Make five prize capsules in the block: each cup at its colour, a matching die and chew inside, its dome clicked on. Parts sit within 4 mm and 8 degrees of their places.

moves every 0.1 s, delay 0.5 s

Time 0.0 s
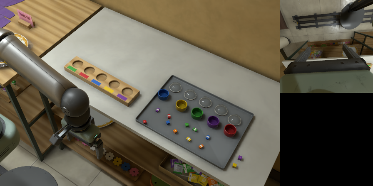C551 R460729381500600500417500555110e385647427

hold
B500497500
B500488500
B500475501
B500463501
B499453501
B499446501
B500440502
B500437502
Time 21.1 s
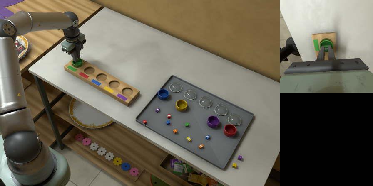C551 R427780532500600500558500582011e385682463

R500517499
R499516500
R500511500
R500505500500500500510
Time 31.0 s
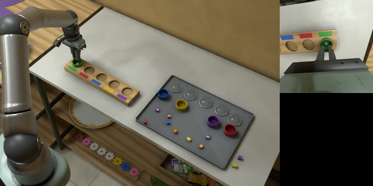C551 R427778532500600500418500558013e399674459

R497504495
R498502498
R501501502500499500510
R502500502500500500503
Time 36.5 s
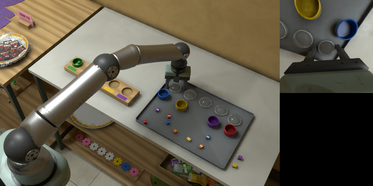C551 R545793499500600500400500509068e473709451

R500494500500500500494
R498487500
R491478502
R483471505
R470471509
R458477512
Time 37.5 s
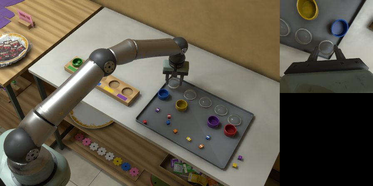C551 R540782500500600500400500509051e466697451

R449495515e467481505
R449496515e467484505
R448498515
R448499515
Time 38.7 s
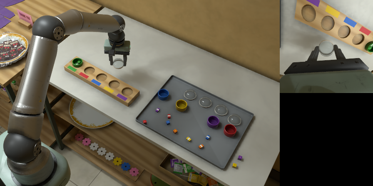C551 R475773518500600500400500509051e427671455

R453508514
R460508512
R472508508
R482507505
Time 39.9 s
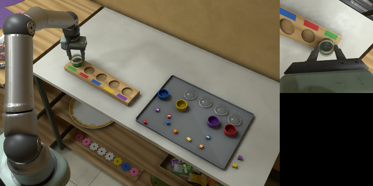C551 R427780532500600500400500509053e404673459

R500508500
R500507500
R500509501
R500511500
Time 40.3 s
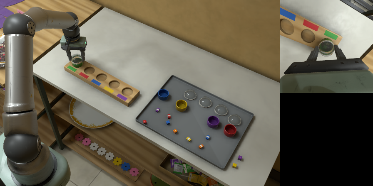C551 R427782532500600500400500509054e404674460

R500512500501500501504
R500509500
hold
hold
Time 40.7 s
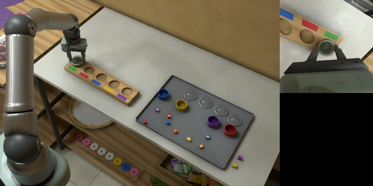C551 R427784532501600500400501509054e404675461

hold
hold
R500502500
R500496500
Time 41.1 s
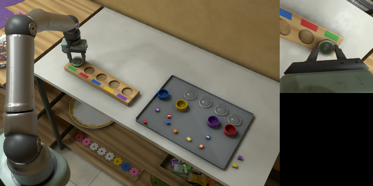C551 R427785533500600501400500509054e404675461

R500495499
hold
R500499500
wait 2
R500503500
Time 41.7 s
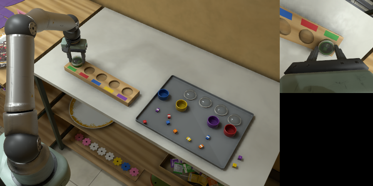C551 R427783532500600501400500509054e404675460

R500505500500500500510
R500504500
hold
hold
R500493500
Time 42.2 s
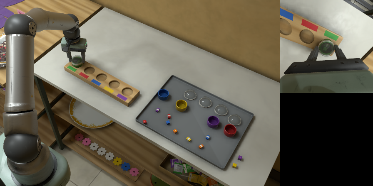C551 R427784532500600501400500509054e404675460

R501484500
R502472499500498500500
R504464499500496500500e498485487
R509457496500495500500
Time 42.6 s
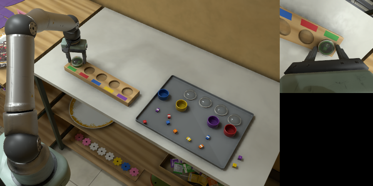C551 R427785532500600500400500509064e404675461

R516454493499493500500
R527458488500492500500
R535466484500492500497
R541476481499493500500
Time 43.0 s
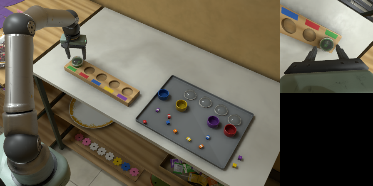C551 R428773532500600501400500506064e404670457

R545485480499493500500
R547493479500493500500
R548499478500493500500
R548504478500493500500
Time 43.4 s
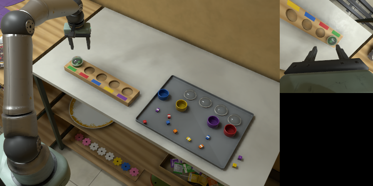C551 R439755527500600501400500495061e409662448

R548508478500492500500e519502498
R547510478500492500500
R546513479500493500500
R547515479500493499500
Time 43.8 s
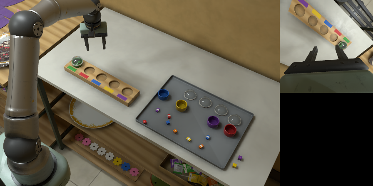C551 R457751519500600500401500485061e416660445

R546517479500493499500
R545519479500493500500
R545519480500493500500
R544521480500492500500
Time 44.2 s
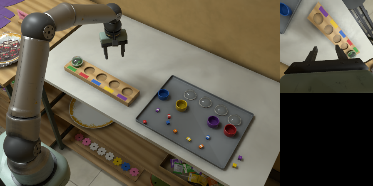C551 R478755510499600500404499474061e426661444

R543522480500492500500
R543523480500493499500
R542524481500493499500
R537525484501493500500e526521500
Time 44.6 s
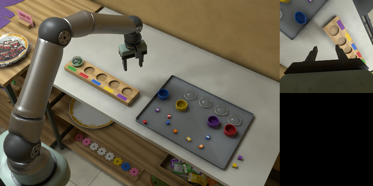C551 R498763500499600500407499463061e438665444

R532523485501493500500
R523518489500494499500
R514513494500495499500
R505508498
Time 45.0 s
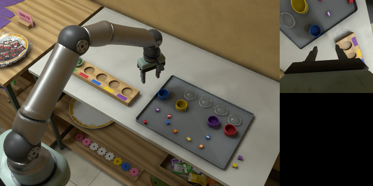C551 R519774491500600499413500451061e454674443

hold
R500500500
hold
hold
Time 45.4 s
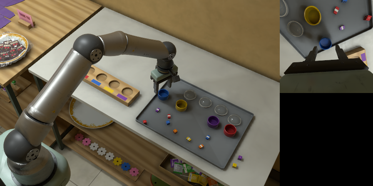C551 R530782486500600500417500444061e461680443

hold
R500506500
R500512500
R500514500
R500513500
R500509500
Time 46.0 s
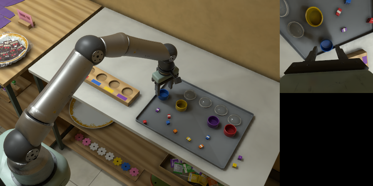C551 R530783486500600500418500443061e463682443

R500505500
hold
hold
R500500500500500500479
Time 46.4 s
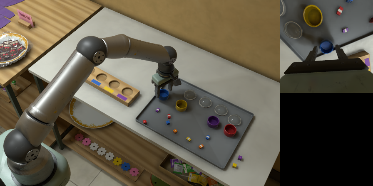C551 R530787486500600500418500443061e464684444

hold
hold
hold
hold
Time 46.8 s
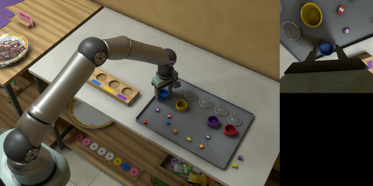C551 R530790486500600500418500443061e464685444

hold
R499494500500500500504
R497488501
R487484505
R474483509
R461484513
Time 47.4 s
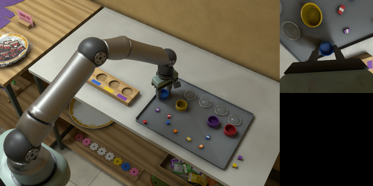C551 R530790486500600500418500443048e464685444

R454486515
R451488517
R450490517e468483504
R450492517e469486504
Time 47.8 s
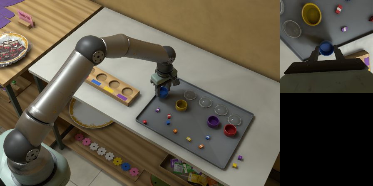C551 R526784487500600500418500443049e459679444

R450493517e471487503
R451494516
R450495517
R450498517
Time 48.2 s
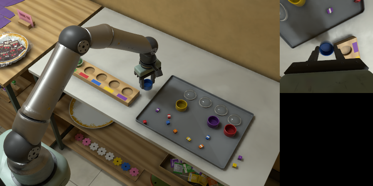C551 R509779493501600500418501443049e450672444

R451500517
R455504515
R462508513500500501500
R475511509
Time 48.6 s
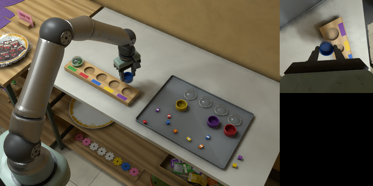C551 R487776500500600500418501443049e436666445

R486512505
R494508502
hold
hold
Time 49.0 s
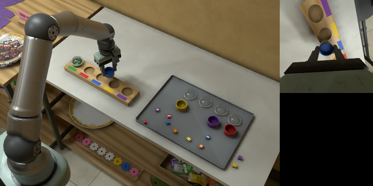C551 R466776507500600500418500443049e426663446

hold
R501505500
R501510500
R500513500
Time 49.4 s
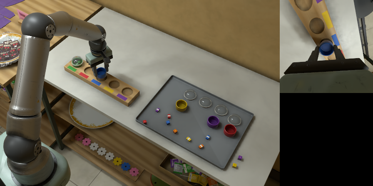C551 R458780510500600500418500443049e424665449

R500512500
R500509500
R500505500500500500510e497503504
hold
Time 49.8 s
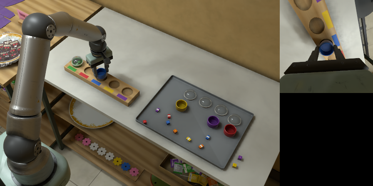C551 R458783510500600500418500443049e424666450

hold
hold
R500500500
hold
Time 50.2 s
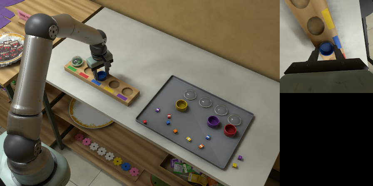C551 R458786510499600500418500443049e425667451

hold
R500493500
R502487499
R509485493500504500500
R518488487500509500500
R527491482500513500500
R532494478500516500500
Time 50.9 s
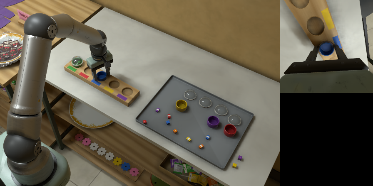C551 R458786510500600500418500443059e424667451

R534496476499517500500
R534496476500517500464
R533498477500516500500
R534499476500516500500
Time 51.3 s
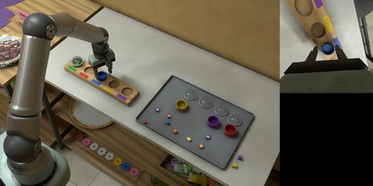C551 R464780506500600500413500451059e426664447

R534499477500517500500
R534499477500517500500e511503499
R534500477500517500500
R533501477499517500500
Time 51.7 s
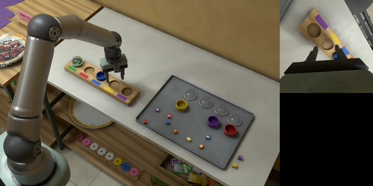C551 R479779496500600500403500475044e431663444

R534501476499517500500
R534502477500517499500
R534503476500517499500
R533504477500516500500
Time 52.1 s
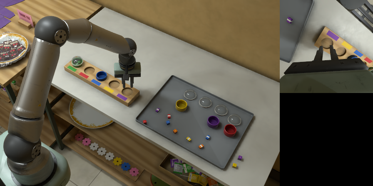C551 R492778487500600500400500497023e436664443

R530505479500516500500
R526506482500516500500
R518507487500514500500
R511507492500511500500
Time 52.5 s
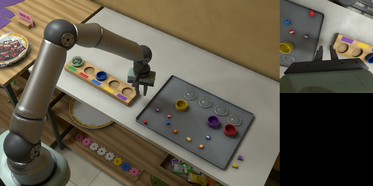C551 R509779475500600500403500526023e445667442

R505504497500506499500
hold
R500500500500500500500
hold
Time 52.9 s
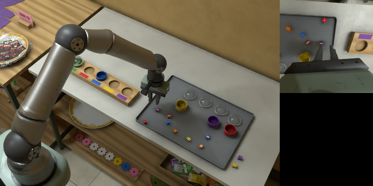C551 R520781467500600500411500546023e450670442

hold
B500494500
B500482500
B500468500
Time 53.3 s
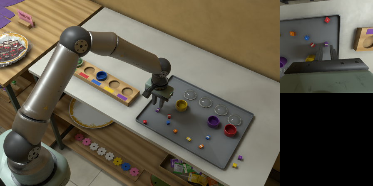C551 R523783465500600500417500555023e452672442

B499457500
B499448499
B499442499
B498438500
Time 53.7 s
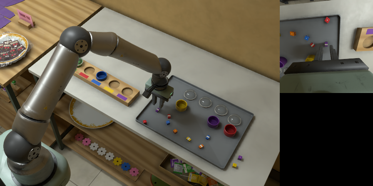C551 R523783465500600500417500555023e453672442

B499438500
B500441500
B499446499
B499454499
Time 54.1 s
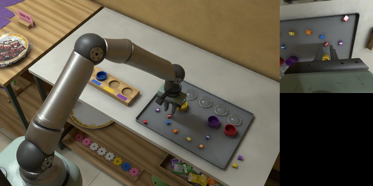C551 R541783453500600500417500555023e473672428

B499464500
B499476500
B500488500
hold
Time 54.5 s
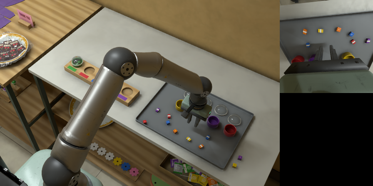C551 R561783440500600500417500555023e491672417

hold
hold
hold
hold
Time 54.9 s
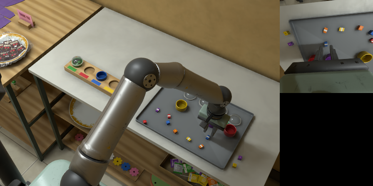C551 R576783430500600500417500556023e505672407

R499509501
R497517502
R498520501
R499518500
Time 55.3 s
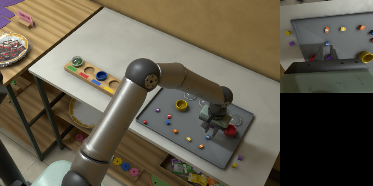C551 R575783430500600500417500555023e505672407

R500514500
R500507500
R500502500
R500501500
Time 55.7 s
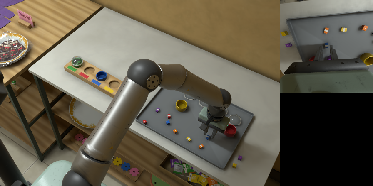C551 R575788431500600500417500555023e506674408

R500500500500500500484
R500500500
hold
hold
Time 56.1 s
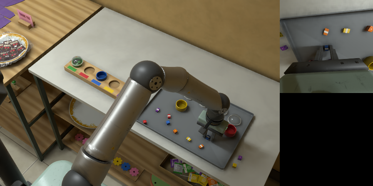C551 R575792430500600500417500556023e508677409

hold
hold
R500494500500500500504
R498488501500499500500
